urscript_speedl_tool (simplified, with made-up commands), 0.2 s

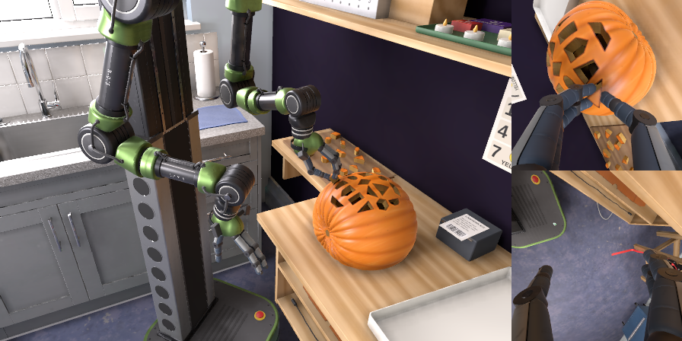R -51 711 725, 25 95 -19, 78 -31 -54, 126, tips 0 -75 146, 12 74 147, -12 74 147. L 214 583 944, 63 75 -22, -69 66 28, 6, tips 0 12 145, 12 -10 146, -12 -12 146. Base. Camera 778, 0 52 86, 100 1 0

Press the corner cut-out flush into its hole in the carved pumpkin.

right: speedl(in_tool([0.000, 0.000, 0.000, 0.00, 0.00, 0.00]), a=5)
right: rq_move(0)
right: set_thumb([0.000, 0.000, 0.000])
right: set_index([0.000, 0.000, 0.000])
right: set_middle([0.000, 0.000, 0.000])
left: speedl(in_tool([0.002, -0.002, 0.028, 0.00, 0.00, 0.00]), a=5)
left: rq_move(255)
left: set_thumb([0.000, 0.000, 0.000])
left: set_index([0.000, 0.000, 0.000])
left: set_middle([0.000, 0.000, 0.000])
set_base([0.000, 0.000, 0.00])
